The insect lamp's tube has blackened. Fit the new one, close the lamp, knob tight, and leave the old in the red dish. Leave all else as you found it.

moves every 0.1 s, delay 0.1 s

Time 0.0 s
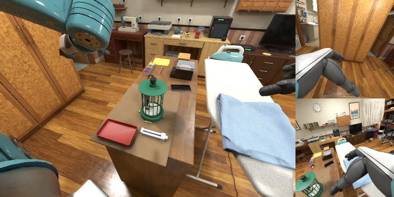C540 R561529297456563564582500557096t515488623i521606624m504606625e618537228 L451536352502562579600498500096t515512623i521394624m504394625e413485294 E533540

hold
B499502499
B498507496
B496513493
B493520490
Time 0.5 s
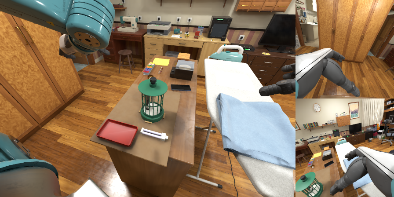C540 R561529297455563564582500557096t515488623i521606624m504606625e618537228 L451536352501562579600498500096t515512623i521394624m504394625e412485295 E533540

B491527486
B490534482
B488540479
B486545477
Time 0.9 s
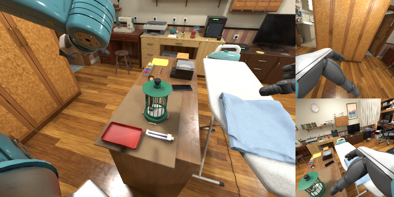C540 R561529297455563564582500557096t515488623i521606624m504606625e618537228 L451536352501562579600498500096t515512623i521394624m504394625e412485294 E533540

B485549474
B484554471
B482558469
B481562468
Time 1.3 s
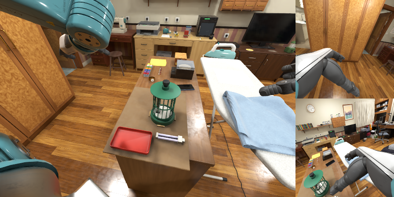C540 R561529297455563564582500557096t515488623i521606624m504606625e618537228 L451536352501562579600498500096t515512623i521394624m504394625e412484294 E533540

B481565466
B480567465
B480568464
B480568464
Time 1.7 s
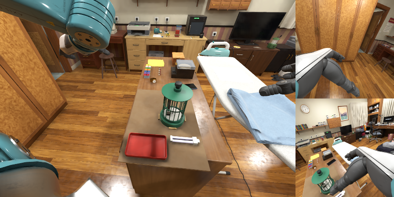C540 R561529297456563564582500557096t515488623i521606624m504606625e618537228 L451536352501562579600498500096t515512623i521394624m504394625e413485295 E533540

B480569464
B480568464
B480567465
B480565466
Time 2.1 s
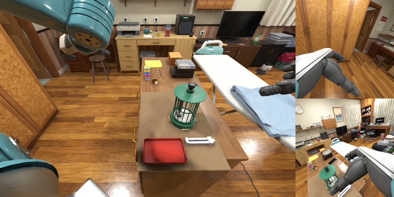C540 R561529297456563564582500557096t515488623i521606624m504606625e619537228 L451536352501562579600498500096t515512623i521394624m504394625e413485294 E533540

B481563467
B483559468
B484555471
B484551473
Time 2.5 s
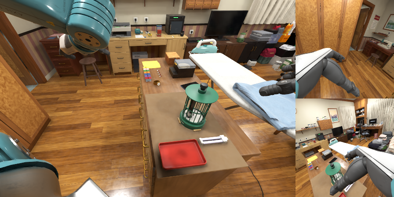C540 R561529297456563564582500557096t515488623i521606624m504606625e619537228 L451536352501562578600498500096t515512623i521394624m504394625e413485294 E533540

B485546476
B487540479
B490534482
B491529485
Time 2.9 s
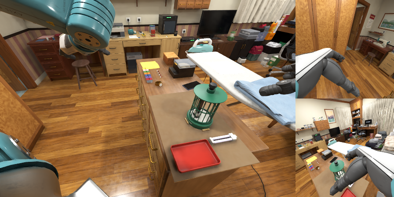C540 R561528297456563564582500557096t515488623i521606624m504606625e619537228 L451536352502562579600498500096t515512623i521394624m504394625e413485295 E533540

B493523488
B495516491
B497508495
B499503498
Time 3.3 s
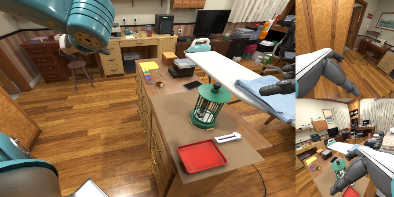C540 R561529297456563564582500557096t515488623i521606624m504606625e619537228 L451536352502562578600497500096t515512623i521394624m504394625e413485294 E533540

B502505497
B504512492
B507520486
B509528480
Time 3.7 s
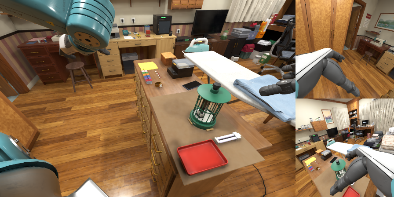C540 R561529297456563564582500557096t515488623i521606624m504606625e618537228 L451536352501562579600498500096t515512623i521394624m504394625e413485295 E533540

B512535475
B514541471
B516546468
B518550464
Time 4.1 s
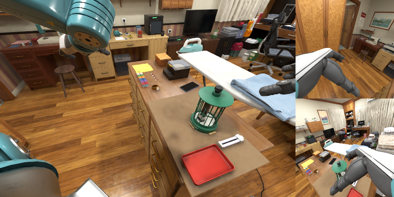C540 R561529297456563564582500557096t515488623i521606624m504606625e618537228 L451536352501562579600498500096t515512623i521394624m504394625e413485295 E533540

B520555460
B522559457
B523562456
B524564454
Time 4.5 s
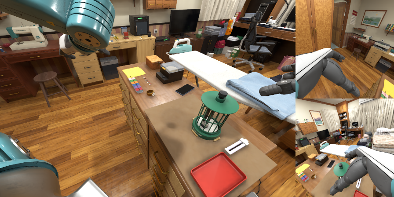C540 R561529297456563564582500557096t515488623i521606624m504606625e619537228 L451536352501562579600498500096t515512623i521394624m504394625e413485295 E533540

B525566453
B525566452
B525566452
B524566452
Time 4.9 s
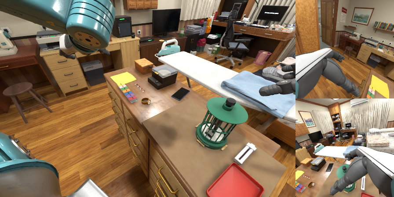C540 R561529297456563564582500557096t515488623i521606624m504606625e619537228 L451536352501562578600498500096t515512623i521394624m504394625e413485294 E533540

B524564454
B523561456
B521558458
B520555461
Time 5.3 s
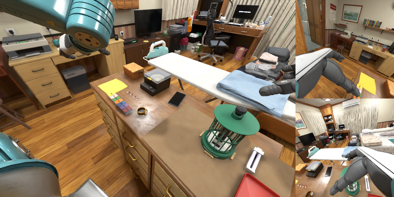C540 R561529297456563564582500557096t515488623i521606624m504606625e618537228 L451536352501562578600498500096t515512623i521394624m504394625e413484294 E533540

B518550464
B516544468
B514539472
B511533476
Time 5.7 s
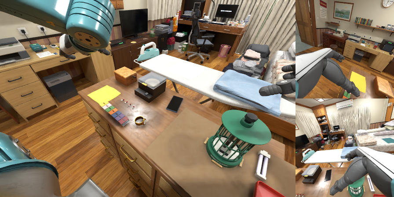C540 R561529297456563564582500557096t515488623i521606624m504606625e618537228 L451536352501562578600498500096t515512623i521394624m504394625e413484294 E533540

B509526481
B506519487
B504512492
hold
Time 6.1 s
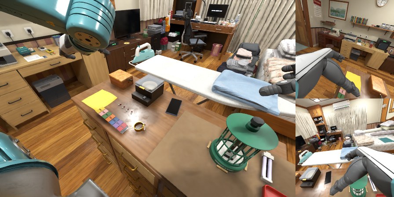C540 R561529297456563563582500557096t515488623i521606624m504606625e619537228 L451536352501562578600498500096t515512623i521394624m504394625e413485294 E533540

hold
hold
hold
hold
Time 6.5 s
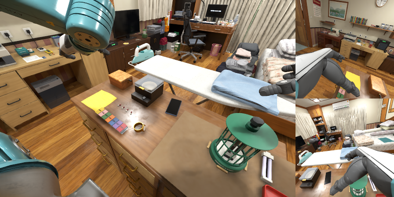C540 R561529297456563564582500557096t515488623i521606624m504606625e618537228 L451536352501562579600498500096t515512623i521394624m504394625e413485295 E533540

E498500
E483500
E455501
E420502
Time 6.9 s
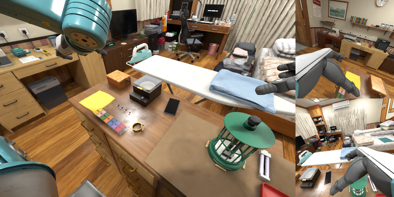C540 R556529301452563560578500563096t515488623i521606624m504606625e618537236 L443536348496562578600498507096t515512623i521394624m504394625e408485289 E529540

E391503
E373503
E371503
E384503
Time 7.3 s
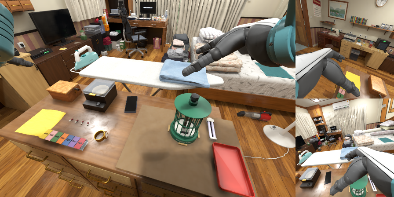C541 R515528319428563530538500592096t515488623i521606624m504606625e600537292 L393536306459562567584498554096t515512623i521394624m504394625e391484237 E500541

E412503
E448502
hold
hold
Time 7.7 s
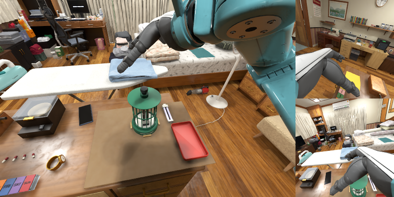C542 R487528319423563507509500600096t515488623i521606624m504606625e577536319 L375536271441562552565498576096t515512623i521394624m504394625e394484205 E483542

hold
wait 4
Ri499500500m500492500
Ri497500500m500470494
Ri495500500m501447474
